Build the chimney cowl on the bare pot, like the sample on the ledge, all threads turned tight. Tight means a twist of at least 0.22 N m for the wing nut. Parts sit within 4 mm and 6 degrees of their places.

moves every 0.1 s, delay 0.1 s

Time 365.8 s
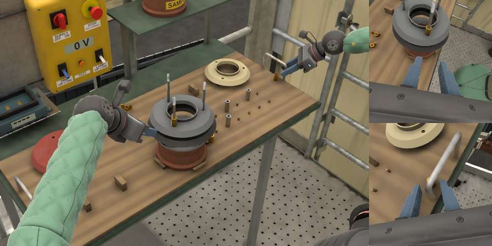C541 R597742610428568514519500598034e746666551 L482693470548568556576500435031e456651313

hold
hold
R502497499
R503496499
R501497499e494495503
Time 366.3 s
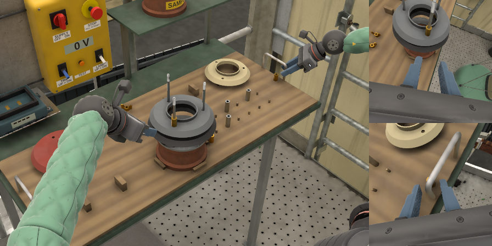C541 R597742610428568514519500598034e746666551 L482693471548568556576500435031e456651313

R498500500e491495505
Re492500505
R499499499
hold
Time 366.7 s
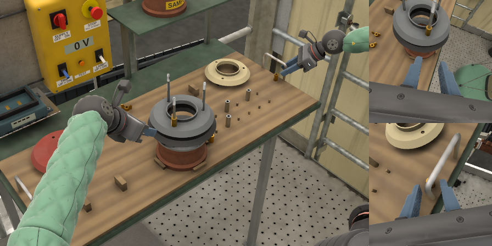C541 R597742610428568514519500598034e746665551 L482693471548568556576500435031e456651313

hold
R502496499
R503495499
R501498500
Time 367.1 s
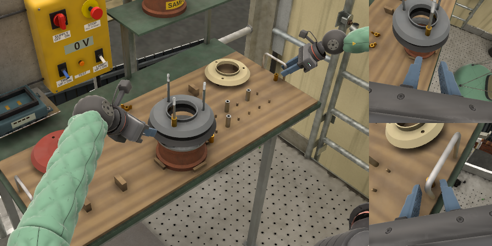C541 R597742610428568514519500598034e746665551 L482693471548568556576500435031e456651313

R498500500
hold
hold
R501499499
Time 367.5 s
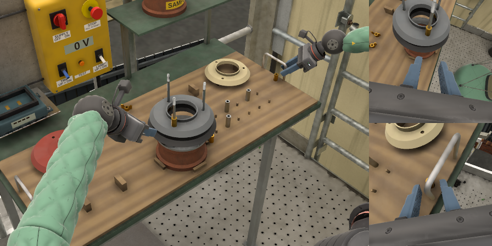C541 R597742611428568514519500598034e745665551 L482693471548568556576500435031e456651313

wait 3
R501497498
R502496498
R501497498
R499500499
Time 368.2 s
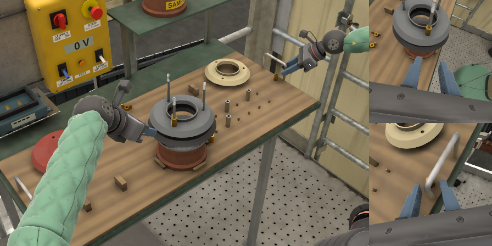C541 R597742610428568514519500598034e746665551 L482693471548568556576500435031e456651313

hold
R499499500
hold
hold
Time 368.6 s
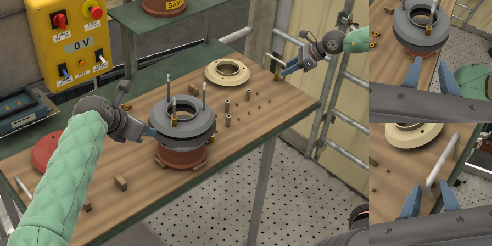C541 R597742611428568514519500598034e746665551 L482693471548568556576500435031e456651313

R502497498
R503496498
R501498498
R498500499
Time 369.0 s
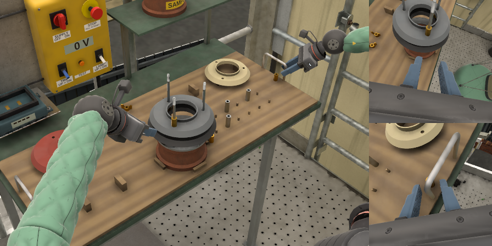C541 R597742610428568514519500598034e746666550 L482693471548568556576500435031e456651313

hold
hold
R500499499
hold
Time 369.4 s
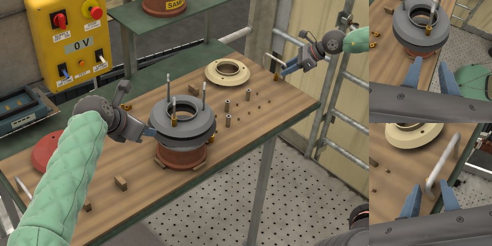C541 R597742610428568514519500598034e746666551 L482693471548568556576500435031e456651313

R501498499
R502496498
R503496497
R501498498
R498500499
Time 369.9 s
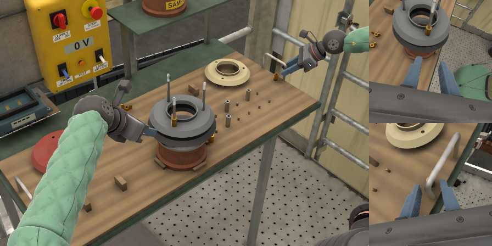C541 R597742610428568514519500598034e746666550 L482693471548568556576500435031e456651313

hold
hold
hold
hold
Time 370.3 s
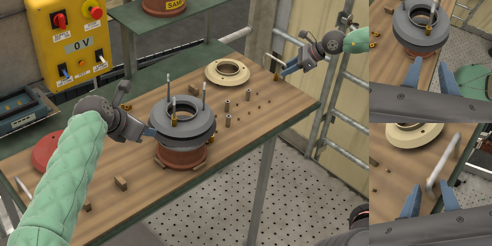C541 R597742610428568514519500598034e746666551 L482693471548568556576500435031e456651313

hold
R502497498
R503496498
R501498499
R498500499
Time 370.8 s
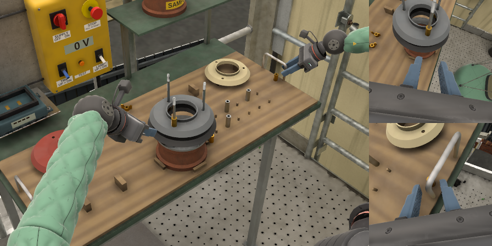C541 R598742610428568514519500598034e746666550 L482693471548568556576500435031e456651313

R497501499
hold
hold
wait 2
R502496499
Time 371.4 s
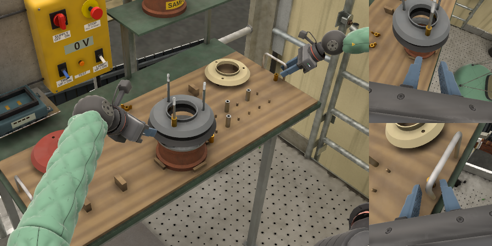C541 R597742610428568514519500598034e746666551 L482693471548568556576500435031e456651313

R503495499
R502497499
R499500499
R498501499
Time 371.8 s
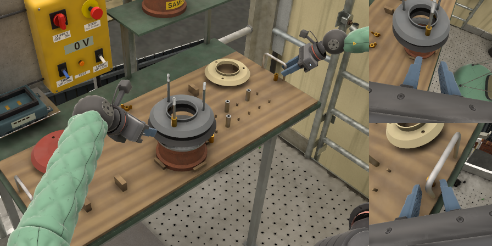C541 R597742610428568514519500598034e746666550 L482693470548568556576500435031e456651313

hold
R500498499
hold
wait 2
R502497499
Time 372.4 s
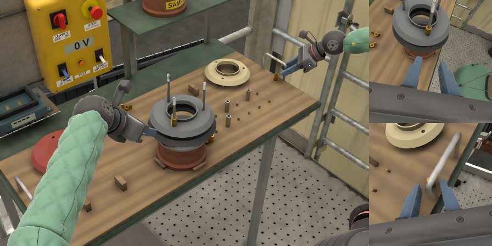C541 R597742610428568514519500598034e746666551 L482693470548568556576500435031e456651313

R503496498
R501497499
R498500499
hold
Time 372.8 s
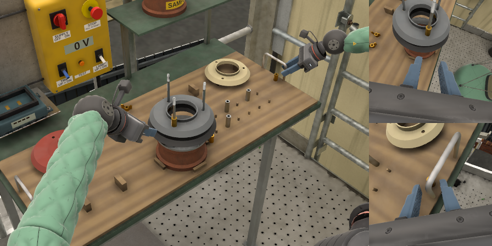C541 R597742610428568514519500598034e746666550 L482693470548568556576500435031e456651313

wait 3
R500498499
hold
R502497500
R503495500
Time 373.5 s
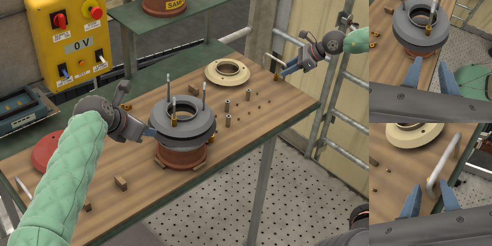C541 R597742610428568514519500598034e746666551 L482693470548568556576500435031e456651313

R501497500
R498500500
hold
R499499499
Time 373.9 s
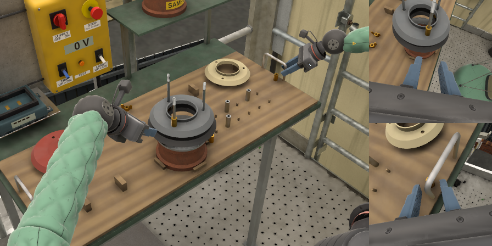C541 R597742610428568514519500598034e746666551 L482693470548568556576500435031e456651313

hold
hold
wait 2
R502497498
R503496497e498495501
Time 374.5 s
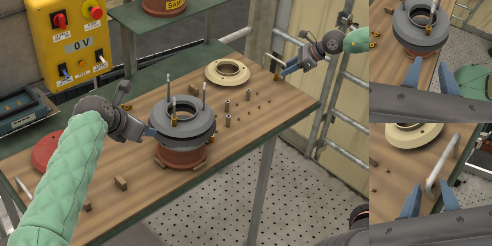C541 R597742610428568514519500598034e746666551 L482693470548568556576500435031e456651313

R501497498e495497503
R498500499e492500505
Re492500505
hold
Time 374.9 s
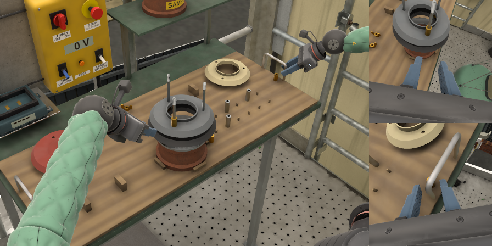C541 R597742610428568514519500598034e746665551 L482693470548568556576500435031e456651313

hold
hold
R502496499
R503495499
R501498499
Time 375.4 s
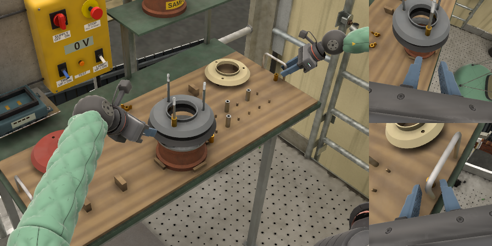C541 R597742610428568514519500598034e746665551 L482693471548568556576500435031e456651313

R498501500
hold
hold
hold
